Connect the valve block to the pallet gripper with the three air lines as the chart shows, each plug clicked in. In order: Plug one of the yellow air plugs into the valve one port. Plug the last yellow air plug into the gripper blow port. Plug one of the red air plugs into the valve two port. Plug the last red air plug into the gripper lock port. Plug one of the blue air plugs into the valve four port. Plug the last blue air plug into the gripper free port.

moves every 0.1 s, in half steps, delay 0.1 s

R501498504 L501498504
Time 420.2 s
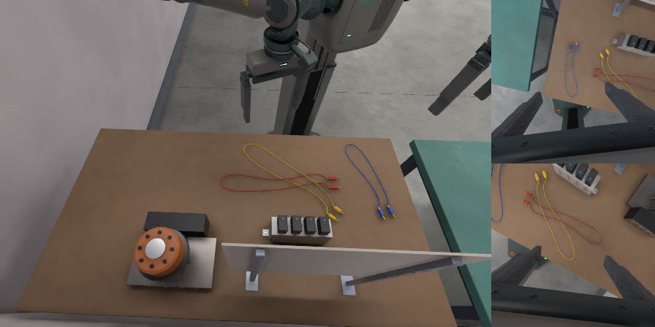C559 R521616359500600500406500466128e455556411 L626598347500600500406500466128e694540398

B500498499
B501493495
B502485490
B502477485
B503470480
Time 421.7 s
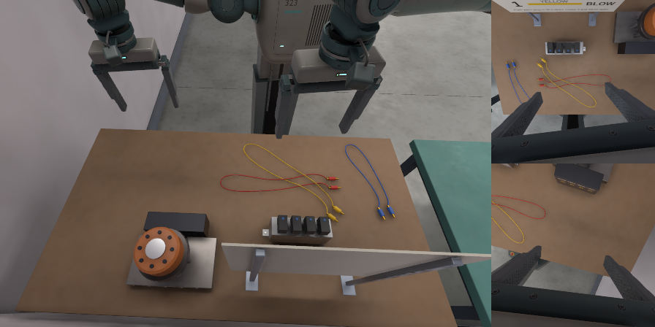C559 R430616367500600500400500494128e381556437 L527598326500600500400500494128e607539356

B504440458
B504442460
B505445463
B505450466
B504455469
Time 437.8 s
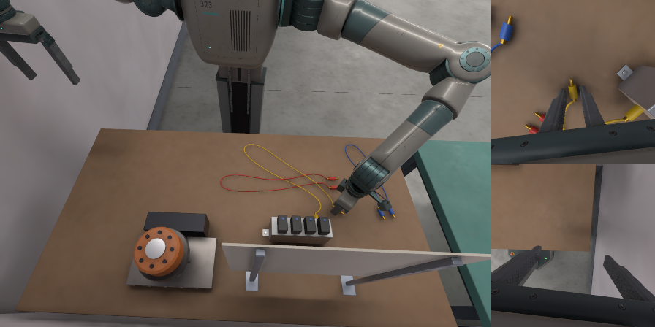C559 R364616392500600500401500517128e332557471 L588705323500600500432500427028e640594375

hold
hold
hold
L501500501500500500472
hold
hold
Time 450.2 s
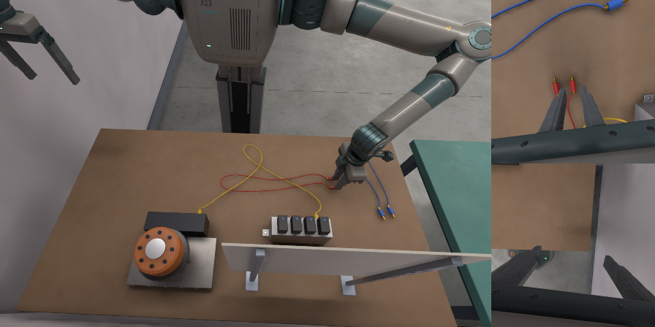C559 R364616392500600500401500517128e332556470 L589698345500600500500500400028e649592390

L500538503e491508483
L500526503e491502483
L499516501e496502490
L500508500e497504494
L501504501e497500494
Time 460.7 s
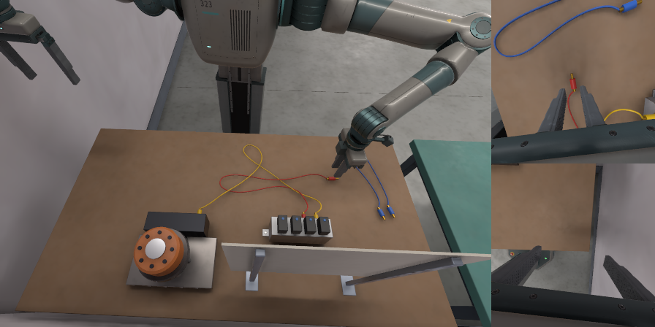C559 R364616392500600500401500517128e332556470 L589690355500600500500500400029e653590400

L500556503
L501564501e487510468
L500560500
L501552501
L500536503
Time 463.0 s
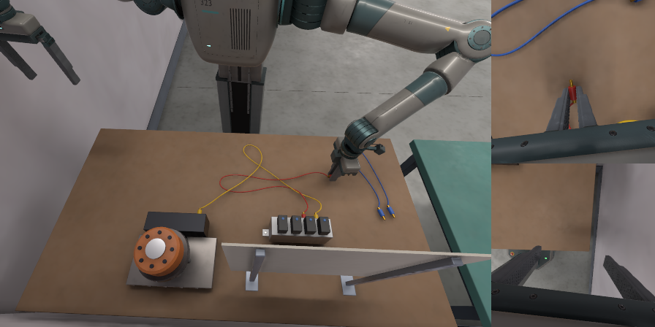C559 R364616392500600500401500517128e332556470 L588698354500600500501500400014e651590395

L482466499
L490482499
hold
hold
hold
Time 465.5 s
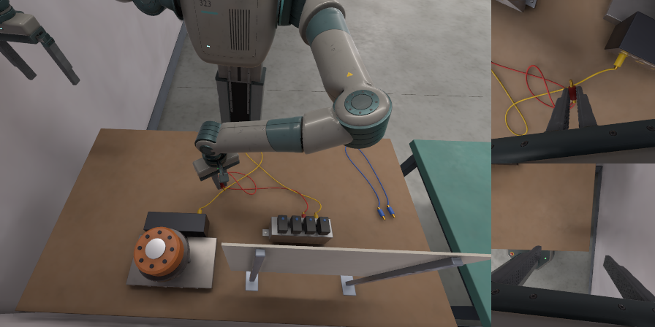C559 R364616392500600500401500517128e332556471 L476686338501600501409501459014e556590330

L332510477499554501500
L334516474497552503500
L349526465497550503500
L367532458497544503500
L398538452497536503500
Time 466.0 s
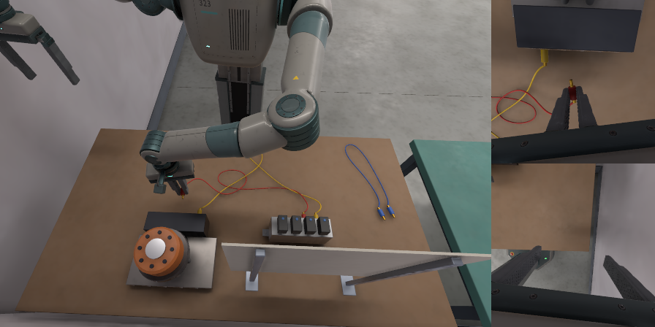C559 R364616392500600500401500517128e332556471 L445690333501600501400501493014e525596334

L426536449497526503500
L453532456499516501500
L474522466499510501500
L489514480
hold
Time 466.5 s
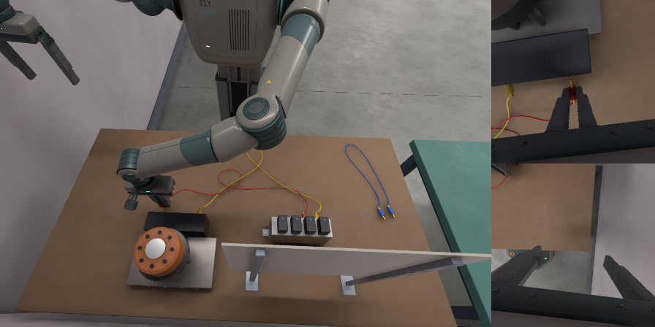C559 R364616392500600500401500517128e332556471 L434696325500600501400500505014e514602338

hold
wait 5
L504496501
hold
hold
hold
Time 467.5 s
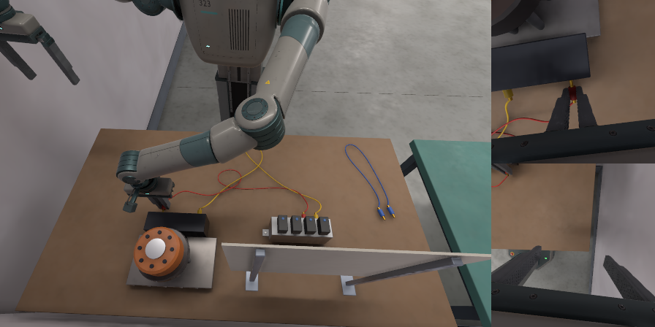C559 R364616392500600500401500517128e332556471 L434696324500600500400500506014e514602338

L501498496
L501498490
L501498487
L501498484
L503498480
L501496476
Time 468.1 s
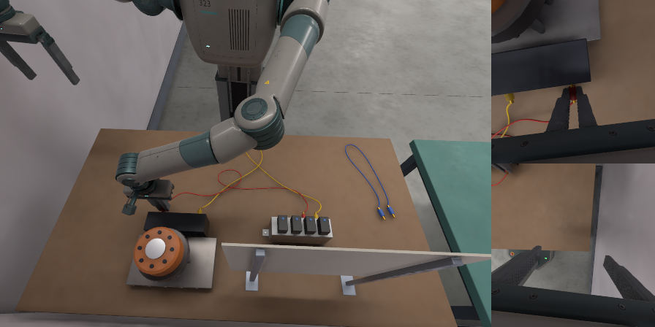C559 R364616392500600500401500517128e332556471 L433696322500600500400500506014e513602339

L503496472
L501496467
L501496473
L501496479
L503496494
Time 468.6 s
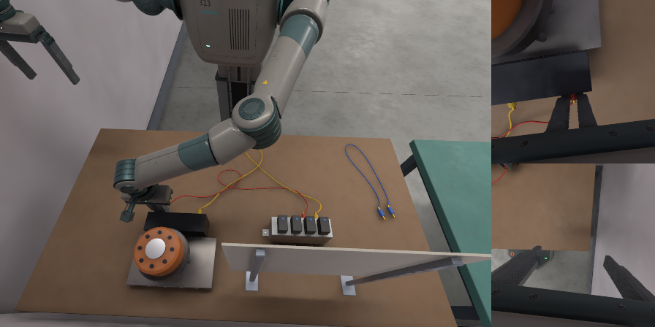C559 R364616393500600500401500517128e332556471 L433696318501600502400500506014e511603340

L503496506
L503496508
hold
hold
L504496507
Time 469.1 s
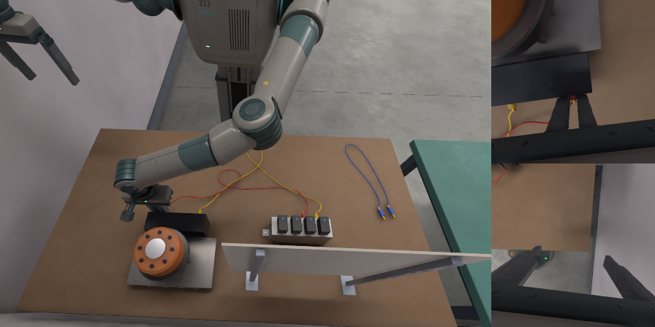C559 R364616392500600500401500517128e332556470 L433696318500600500400500506014e513602339

hold
hold
L504496507500502500515
hold
L504496504500500500500
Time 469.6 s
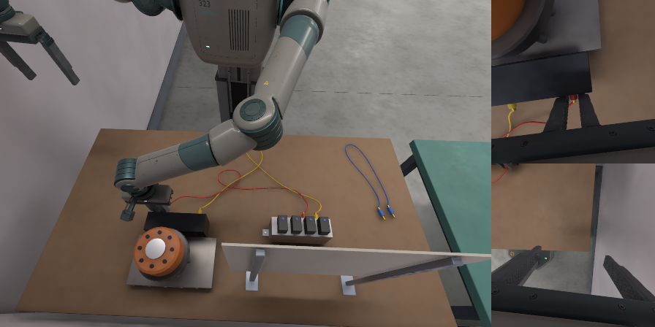C559 R364616392500600500401500517128e332556471 L433696319500600500400500506029e513602339

hold
hold
hold
hold
hold
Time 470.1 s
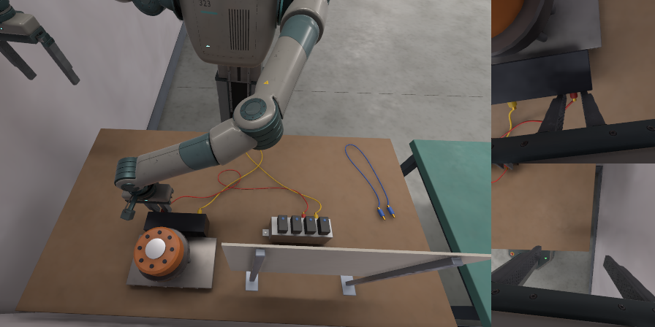C559 R364616392500600500401500517128e332556471 L433696319500600500400500506029e513602339

L503478511
L509460523
L531438534
L565432536500498500500
L609446529500496500500e607446463
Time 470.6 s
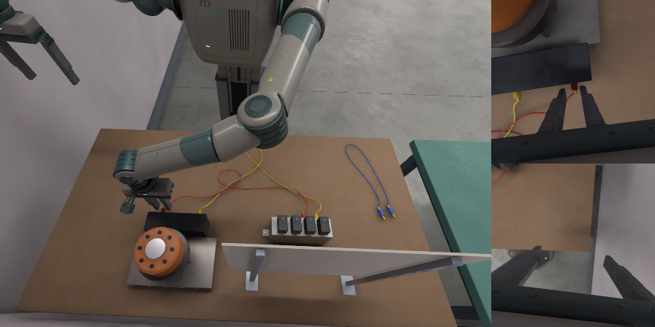C559 R364616392500600500401500517128e332556471 L437689323500600500400500506029e518597336

L644466516500494500500
L667484508503494500500
L677496503503492500500
L680498501503492500500
L681500499501492499500
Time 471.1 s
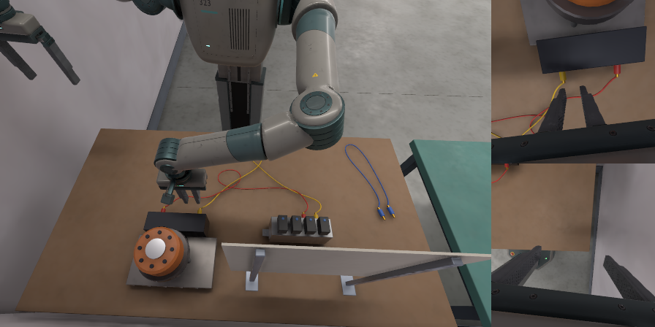C559 R364616392500600500401500517128e332556471 L467685324499600499400499501029e548590330

L681500499501492499500
L681500499e661482519
L680498501501494499500
L680498498501494499500
L678498499501492499500
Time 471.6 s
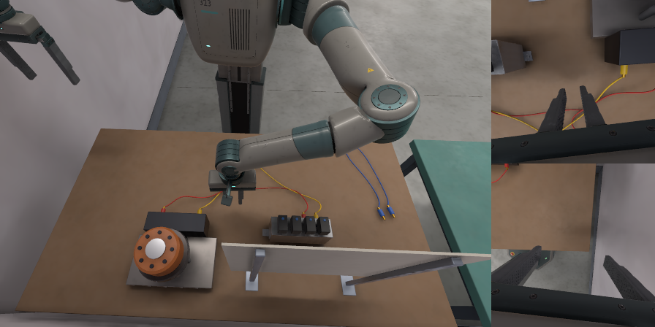C559 R364616392500600500401500517128e332556471 L502685323500600499400500497029e581587334

L678500499501492499500
L678500499501492499500e649490569
L678500499501492499500e642486576
L678498499501492499500
L678500499500492500500
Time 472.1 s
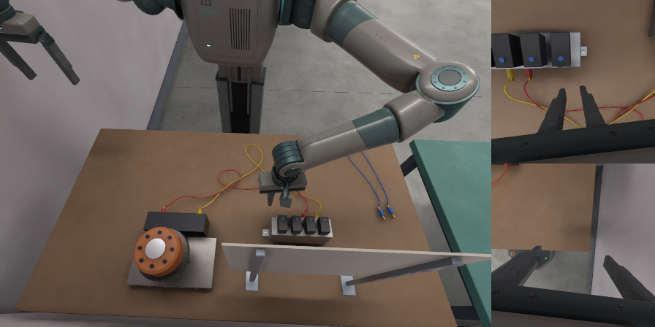C559 R364616392500600500401500517128e332557471 L537685322500600500400500491029e611585347

L678500499500494500500
L678502499500494500500
L678502499500492497500e602498601
L677504498500492497500e591496601
L677504498500492497500e578498597
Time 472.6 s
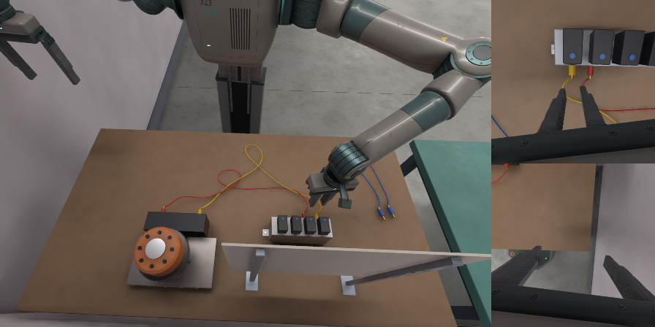C559 R364616392500600500401500517128e332556471 L571685322500600500401500487029e635584368

L678506496500492500500e570504597
L678508499500492500500e561504592
L675508499
L667510499499494499500
L653512499500494497500
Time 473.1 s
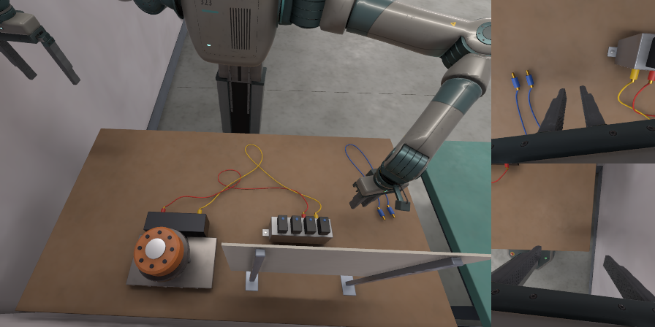C559 R364616392500600500401500517128e332556471 L606687320499600500402499482029e647585387

L630514499500494497500
L605512499
L576510500
L552506501499498499500
L530502501
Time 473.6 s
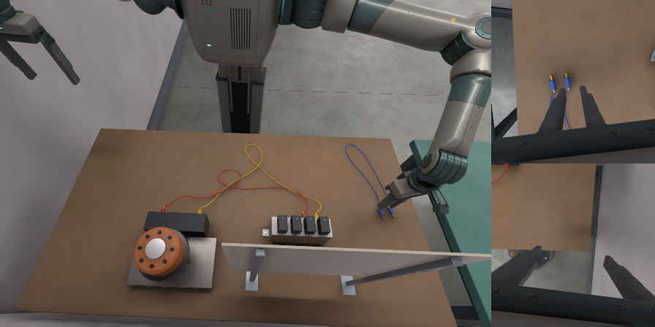C559 R364616392500600500401500517128e332556470 L626690320500600500402500479029e650587393

hold
hold
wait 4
L497498503
L494498503
hold
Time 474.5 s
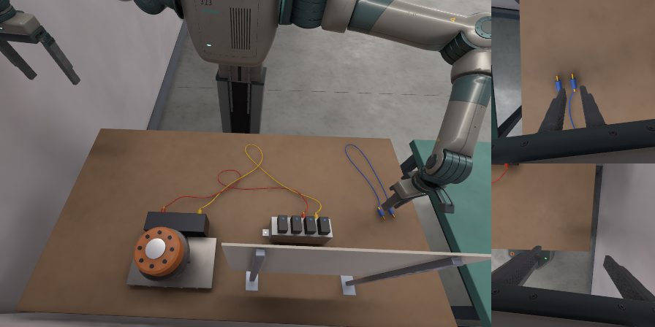C559 R364616392500600500401500517128e332556470 L628690320500600500402500479029e651587394

hold
hold
hold
L500518503
L501536501
L501556501
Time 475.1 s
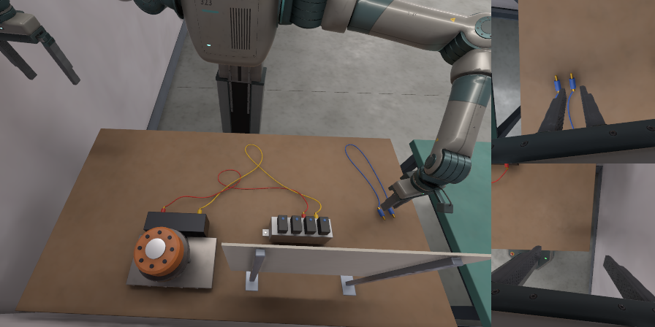C559 R364616392500600500401500517128e332556470 L627691320500600500402500479029e650587393

L500562500
L500560503e487508473
L500550503e486508472
L501536501e489506477
L500526503e491508483
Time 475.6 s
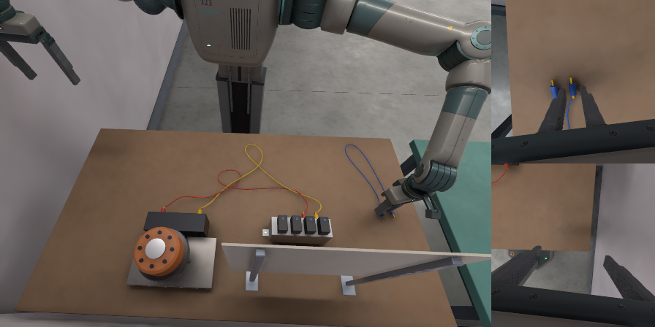C559 R364616392500600500401500517128e332556470 L627703320500600500402500479029e648589388

L500516503e494508489
L499508501
hold
hold
hold
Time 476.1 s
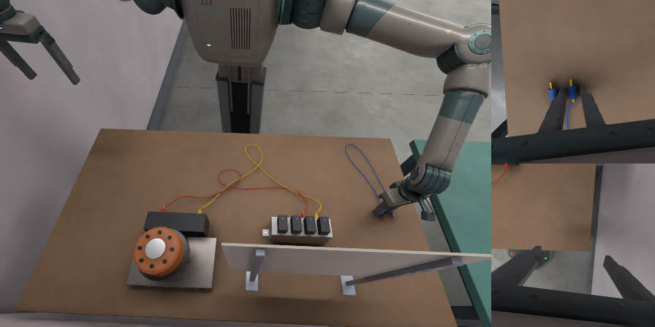C559 R364616392500600500401500517128e332556470 L627706320500600500402500479029e648590388

L501500501500502500472
hold
hold
L500500503500500500500
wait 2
L500488503
L499472501
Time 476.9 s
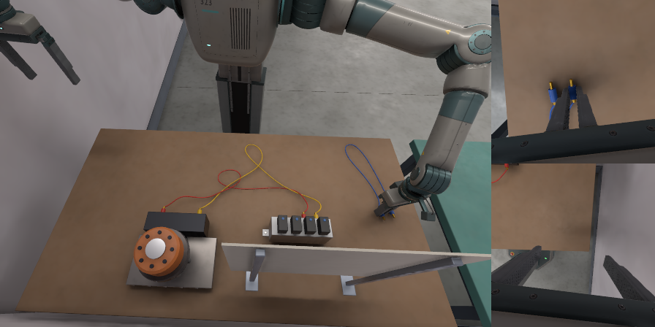C559 R364616392500600500401500517128e332556470 L627705320500600500402500480014e648590388

L493450501
L486434503
L479434504
L476444504
L480464503
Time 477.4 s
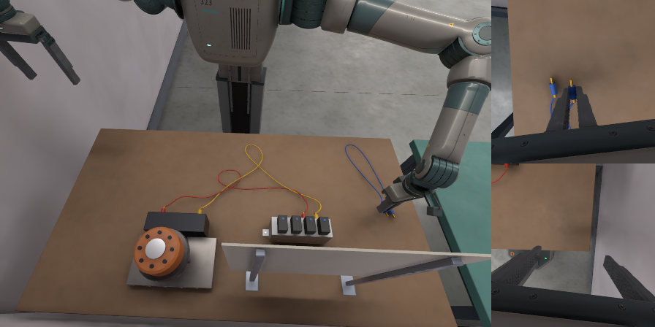C559 R364616392500600500401500517128e332556470 L625695320500600500402500480014e650588392

hold
hold
hold
hold
L479490504
L453484507500504500500
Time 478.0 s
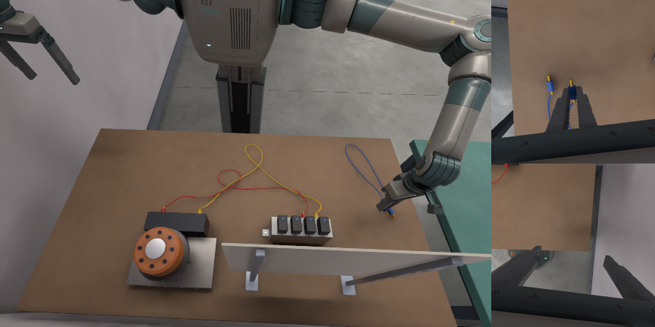C559 R364616392500600500401500517128e332556470 L623693320500600500402500480014e650587392

L418474509500506500500
L387466512500510500500
L357462513500512500500e476486451
L337464516500514500500e466484432
L326474519501514501500e453484417
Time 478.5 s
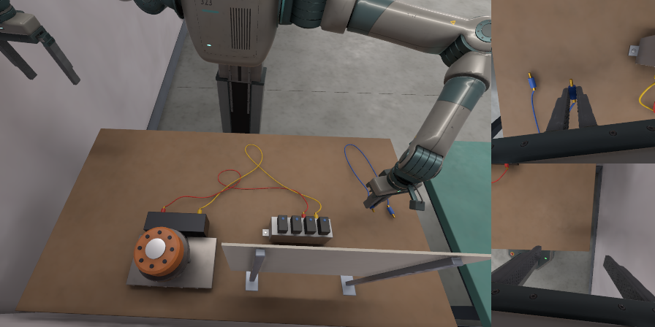C559 R364616392500600500401500517128e332556470 L604688322500600500401500485014e647585386

L320484519501514501500e440490404
L318492519501514501500e427494394
L318500519501514501500e415498387
L319508521500516503500e400504385
L322518518500516503500
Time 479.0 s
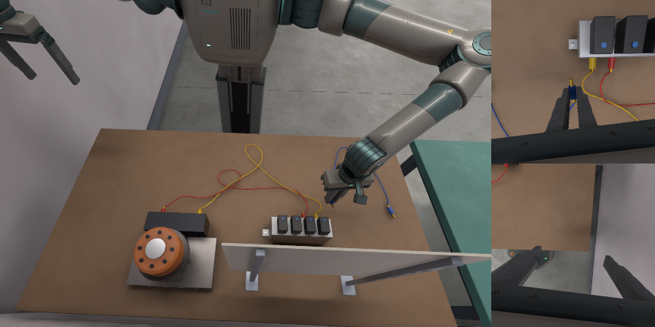C559 R364616392500600500401500517128e332556470 L569686325501600500400501494014e632584365

L333528506499514501500
L351536491499512501500
L382540474499510501500
L414540462
L445534465
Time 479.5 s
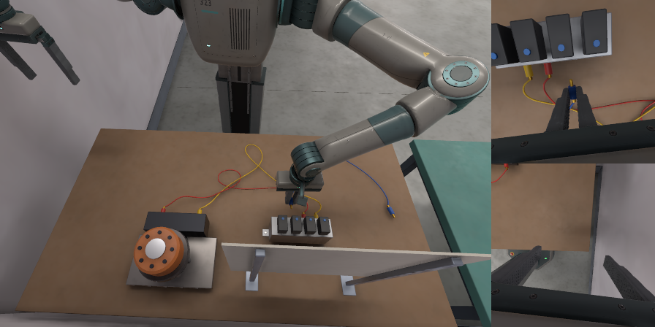C559 R364616392500600500401500517128e332556471 L539692324501600500400501503014e611589347

L467524470499502501500
L483514483
L494506492
hold
hold
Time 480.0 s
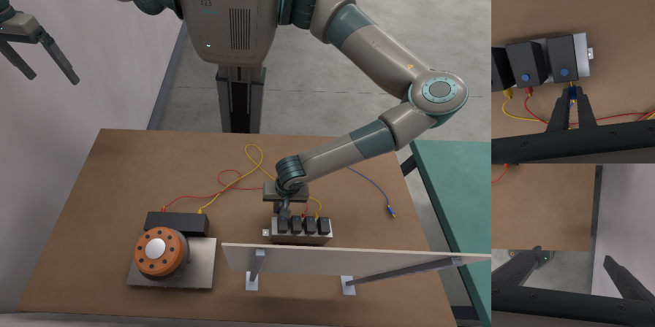C559 R364616392500600500401500517128e332556471 L533696319500600500400500504014e606591344

hold
hold
hold
L504498501
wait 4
L503498497500502500500
L503498492
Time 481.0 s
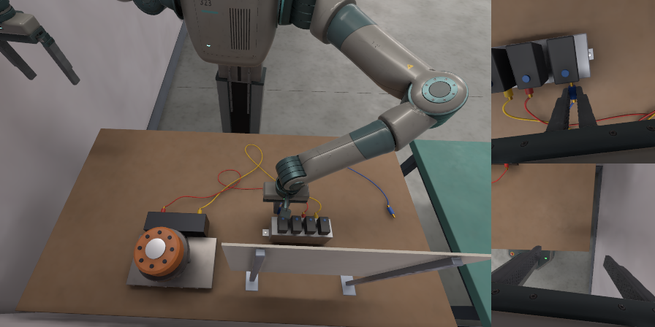C559 R364616392500600500401500517128e332556471 L533696319500600500400500505014e606591344

L501498487
L501498484500502500500
L500500480
L501500476
L500498472
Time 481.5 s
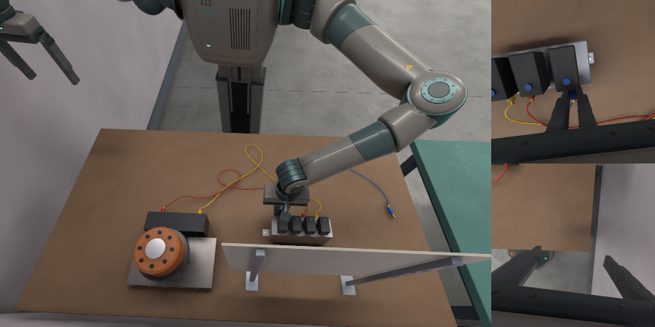C559 R364616392500600500401500517128e332556471 L533696316500600500400500506014e605591344

L501498467
L501498473
L501498479e493494496
L503498494
L503498506
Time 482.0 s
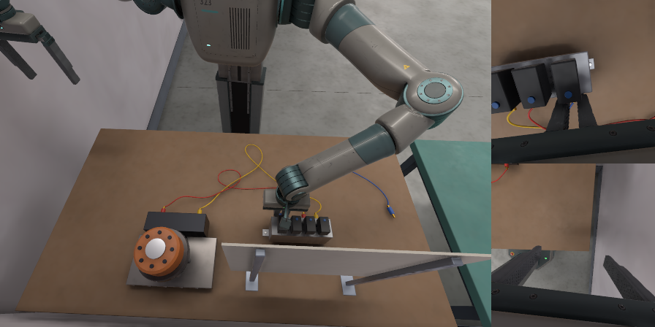C559 R364616393500600500401500517128e332556470 L533696314500600502400500506014e603591343

L503498508
hold
hold
hold
L501498507500500500514
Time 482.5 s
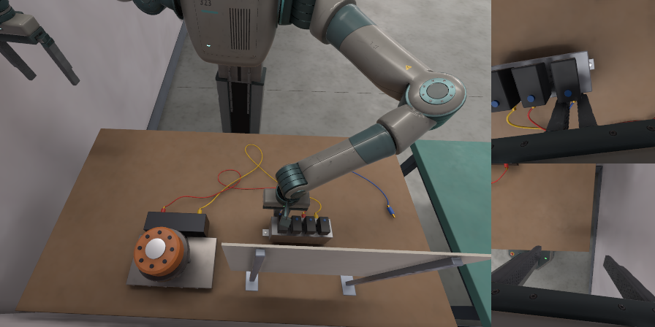C559 R364616392500600500401500517128e332556471 L533696314500600500400500506014e604591343

hold
hold
L503498503
hold
hold
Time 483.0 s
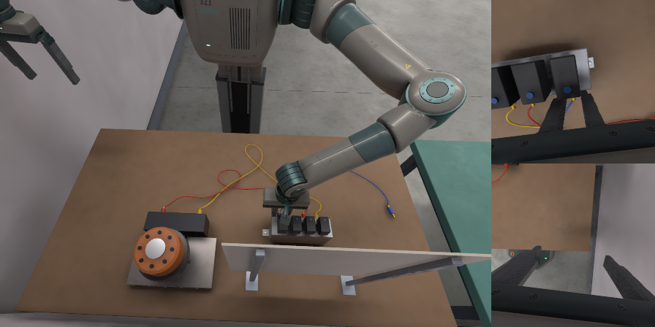C559 R364616392500600500401500517128e332556471 L533696314500600500400500506028e604591343

L503482511
L507462521
L528440534500498500500
L557432539500496500500
L596444533501494501500
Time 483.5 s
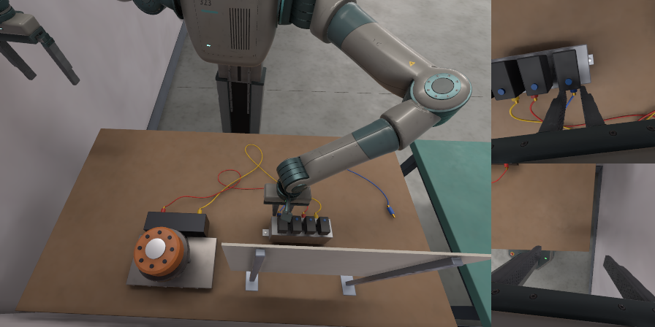C559 R364616392500600500401500517128e332556471 L535690317500600500400500505028e609587346

L630466525501490501500e606476577
L653486513501488501500e609488589
L664496508500488500500e607494594
L667500505500488500500e599500599
L667500505500488500500e591502599
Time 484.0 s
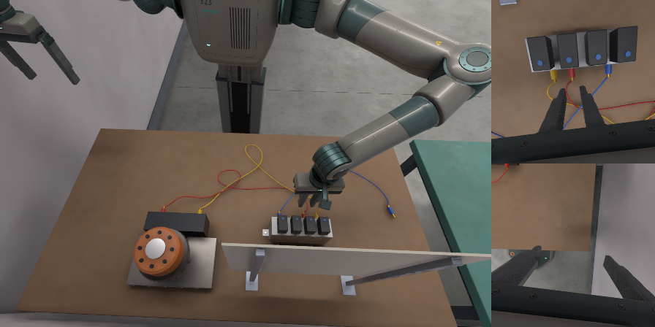C559 R364616392500600500401500517128e331556471 L561685321500600500400500499028e631584364

L667500505501488499500e581502597
L668500506501488499500e571504596
L667502505500488497500e563504593
L667504505499488499500e554504587
L667508505499488499500
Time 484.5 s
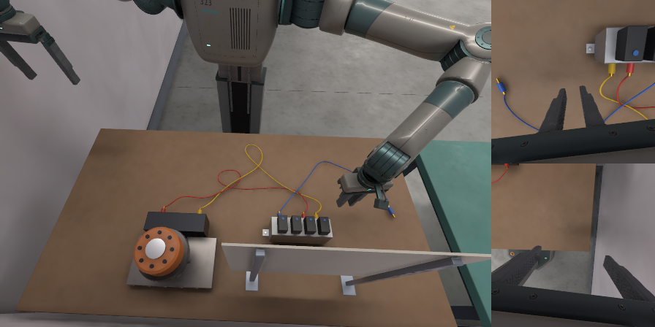C559 R364616392500600500401500517128e332556471 L594685321500600500400500491028e645585383

L664512505500488500500
L657514506500488500500
L644516505500490497500
L623514504500492497500
L599514502500494497500
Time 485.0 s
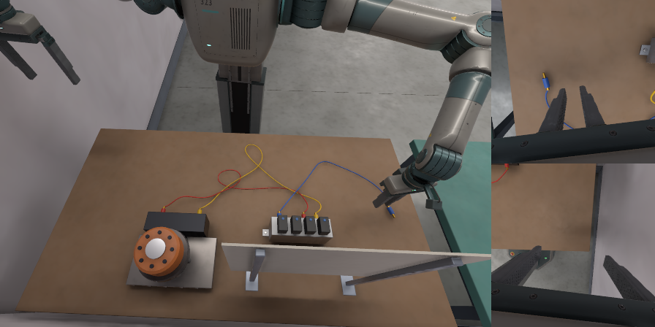C559 R364616392500600500401500517128e332556470 L625688321499600500401499483028e651586395

L572510504
L548506503499496499500
L527502501
hold
hold
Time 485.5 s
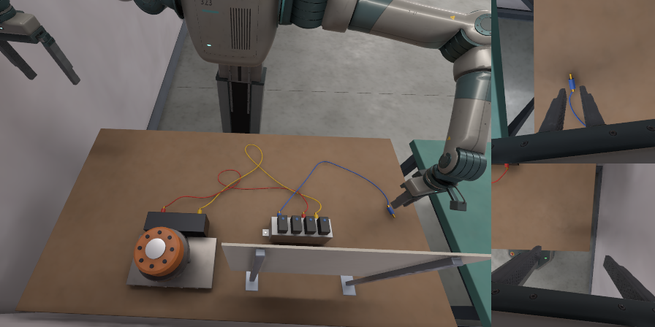C559 R364616392500600500401500517128e332556470 L637690321500600500402500480028e652587398

hold
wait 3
L497498503
hold
hold
hold
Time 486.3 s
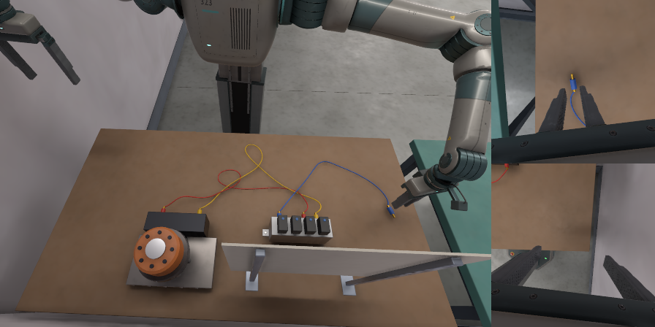C559 R364616392500600500401500517128e332556470 L637690321500600500402500480028e652587398

L499516504
L499534504
L499554504500498500500
L497562503
L499560504e487508468
L500550503e487508470
